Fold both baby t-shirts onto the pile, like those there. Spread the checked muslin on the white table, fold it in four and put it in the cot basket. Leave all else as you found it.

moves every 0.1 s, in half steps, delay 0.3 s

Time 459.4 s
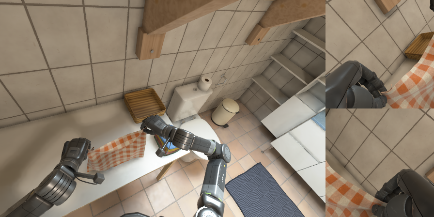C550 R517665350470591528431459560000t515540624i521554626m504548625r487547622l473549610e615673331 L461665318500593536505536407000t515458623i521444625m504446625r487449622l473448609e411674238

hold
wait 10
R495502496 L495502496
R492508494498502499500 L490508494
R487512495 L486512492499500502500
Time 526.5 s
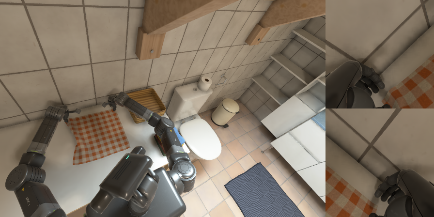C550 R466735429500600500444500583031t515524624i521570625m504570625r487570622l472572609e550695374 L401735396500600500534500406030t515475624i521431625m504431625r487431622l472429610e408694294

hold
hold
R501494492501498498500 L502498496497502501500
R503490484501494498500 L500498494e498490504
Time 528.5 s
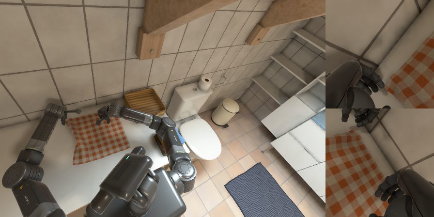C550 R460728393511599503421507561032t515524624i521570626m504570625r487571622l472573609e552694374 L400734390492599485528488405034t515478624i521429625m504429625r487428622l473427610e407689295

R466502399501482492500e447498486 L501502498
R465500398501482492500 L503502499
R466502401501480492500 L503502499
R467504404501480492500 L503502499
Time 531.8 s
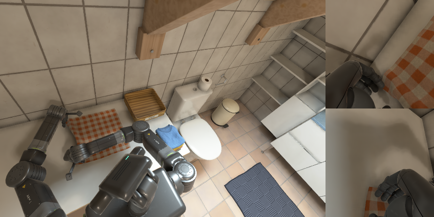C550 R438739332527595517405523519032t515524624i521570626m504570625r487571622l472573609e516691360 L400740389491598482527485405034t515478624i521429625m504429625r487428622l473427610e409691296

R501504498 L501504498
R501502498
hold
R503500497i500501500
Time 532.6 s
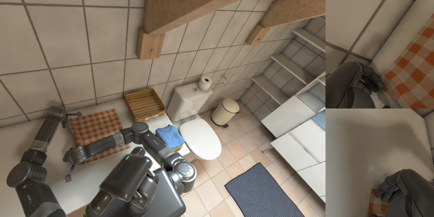C550 R437742330526595517405523519031t515523624i521569625m504570625r487571622l472573609e515693359 L399742389491598482527485405033t515478624i521430625m504429625r487428622l473427610e409692296

R507500488
R507500488i501502501 Li501499500
R509500489
R509500489 Li501499501
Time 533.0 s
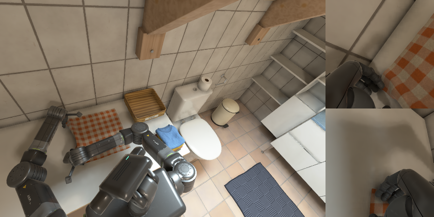C550 R438742329526595517405523519032t515523624i521570625m504570625r487571622l472573609e515693359 L399742389491598482527485405033t515478624i521430625m504429625r487428622l473427610e409692296

R507500488
R507500488
R506500490 Li500498500
R506500492
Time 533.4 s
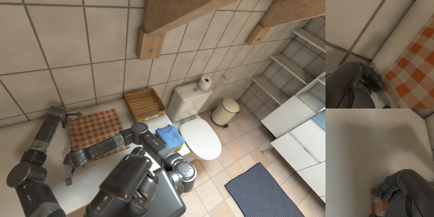C550 R439741327526595517405523519032t515523624i521571626m504570625r487571622l472573609e515693359 L399742389491598482527485405033t515478624i521430625m504429625r487428622l473427610e409692296

R506500492
hold
hold
hold
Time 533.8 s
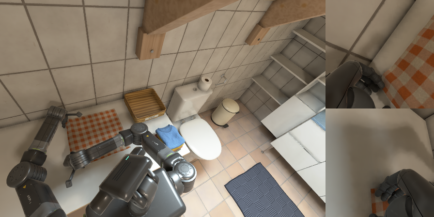C550 R439741325526595517405523519032t515523624i521571626m504570625r487571622l472573609e515694358 L399742389491598482527485405033t515478624i521430625m504429625r487428622l473427610e409692296

R503492497 L503496499
R503482497 L503490499i500498501
R503474499 L503484499
R504470502i500499499 L503478499
R504470502e497472507 L504476500i500501499
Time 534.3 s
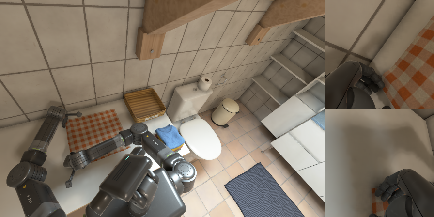C550 R440741325526595517405523519033t515523624i521572626m504570625r487571622l472573609e515694358 L399742389491598482528485405034t515478624i521429625m504429625r487428622l473427610e409692296

R505472504e496466509 L504478500
R504474506500502500500e498466510 L504480500
R505478509500504500500e500474511 L503484499
R506480516498510504500e506482511 L503486499
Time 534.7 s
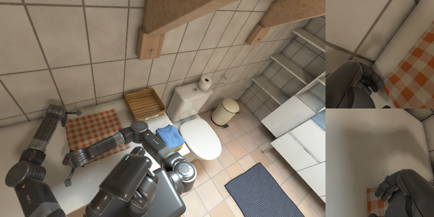C550 R440735325526595517405523519032t515523624i521571625m504570625r487571622l472573609e514690359 L399738389491598482528485405034t515478624i521428626m504429625r487428622l473427610e409691296

R510482524498514506500 L504490500500498500500
R515482537499518508500 L504490502502494501500
R519484547499520508500 L504494500504494500500i500499500
R524484562499522508500 L504496500504492500500t500496500i500501500m500501500
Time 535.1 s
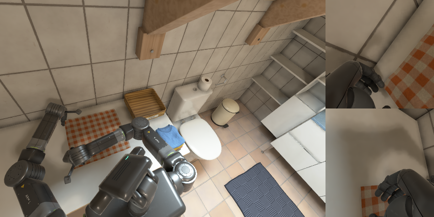C550 R441730328526596514406522525032t515523624i521571625m504570625r487571622l472573609e515684363 L399735389491598482528485405034t515478624i521429625m504429625r487428622l473427610e408689297

R526486572497522507500 L504496500504492500500t500499500
R528488583497522507500 L504496500504490500500t500496500i500502500
R531488591499522508500 L504496500506490500500t500501500i500501500r500501500l500501500
R532488594499522508500 L504496500507490499500
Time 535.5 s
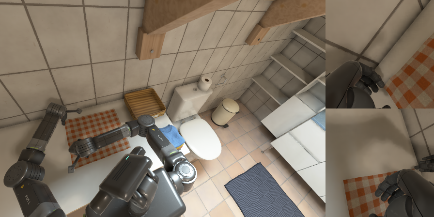C550 R444728338522597510409517537032t515523624i521571625m504570625r487571622l472573609e521684366 L400734390492598484533487406032t515476624i521429625m504429625r487428622l473427610e408690296

R531488596498524510500 L504496500505492498500
R531490596498524510500e559494520 L504496500504492500500
R531492596499522508500 L506496500504490500500i500499500
R529494592499522508500 L506496500504490500500i500500501
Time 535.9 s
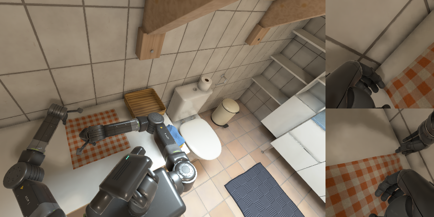C550 R450726357518598505415513551032t515523624i521571625m504570625r487571622l472573609e533685372 L400734390494599488539491408031t515476624i521430625m504430625r487429622l473427610e407691295

R526496587501524509500 L506496500504490500500
R523498579501524509500 L506496500506492500500i500501500
R521500574501524507500 L506496500507492499500
R519502569502524505500 L504498500505490498500t500499500m500501500
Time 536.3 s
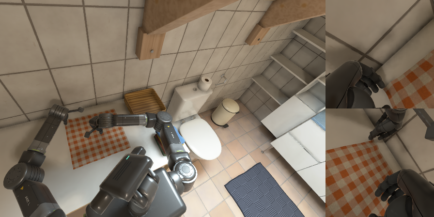C550 R455725377512599501424509564032t515523624i521571625m504570625r487571622l472573609e545684376 L401734390495599490545493411032t515476624i521430626m504430625r487429622l473427610e407691295

R517504568502524505500i500499500 L504498500504490500500
R515506563504522506500t501504500m500499500 L506498500504492500500
R515506563505524504500t500501500r500499500l500499500e506498502 L508496501504492500500r500501500
R515508558503522503500t500503500e501496503 L506496500504492500500
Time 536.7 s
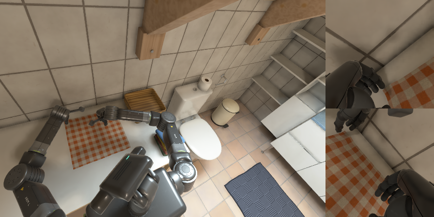C550 R459725392507600500436505576032t515523624i521571625m504570625r487571622l472573609e550685377 L402734391496600494551497414031t515476624i521431625m504430625r487429622l473427610e407692294

R513508557502522505500t500499500 L506496500504492500500
R512510553502520505500 L504496500504492500500e500498500
R511512550503520503500 L506498500504492500500l500501500
R510512548503518503500 L504498500504492500500
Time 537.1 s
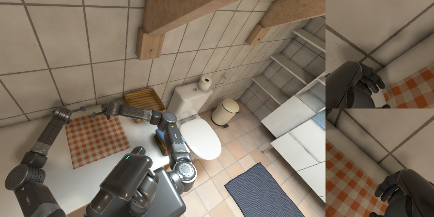C550 R462727405504600501449502586029t515526624i521570625m504569625r487570622l472572609e551685377 L403734392497600497556499417030t515476624i521431625m504431625r487430622l473427610e408694294

R510512543503518503500 L506498500504494500500
R510510539503516503500 L506496500504494500500
R507510535503514503500i500499500l500499500 L504498500503494499500
R506510533503514503500t500503500m500499500 L504498500503496499500
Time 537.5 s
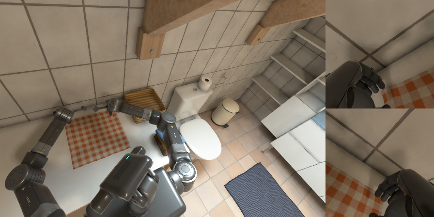C550 R464730416502600501461499592030t515525624i521570625m504569625r487570622l472572609e551686377 L404734392497600500560502420030t515476624i521431625m504431625r487430622l473428610e408694294

R505510528503512503500t500500501 L504498500503496499500
R504504517t500503500
Rt500499500
hold
